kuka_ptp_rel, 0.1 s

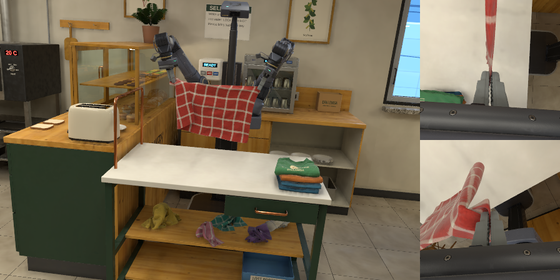R joints 23 30 34 61 -20 100 39, 503 -280 1212, -11 26 -96, -53 -83 -16, 3. L joints 9 25 18 70 -5 86 -84, 509 197 1211, -1 -39 -92, -100 3 0, 3. Torso joints 591. Base. Camera 2503 169 1452, -96 -11 -27, -13 99 6

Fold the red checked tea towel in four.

R: PTP_REL {A1 -0.85, A2 0.53, A3 -0.86, A4 -0.91, A5 0.16, A6 0.87, A7 3.21}
R: GRIP(2.7)
L: PTP_REL {A1 -0.01, A2 0.23, A3 -0.02, A4 -0.54, A5 -0.05, A6 0.32, A7 -0.07}
L: GRIP(4.7)
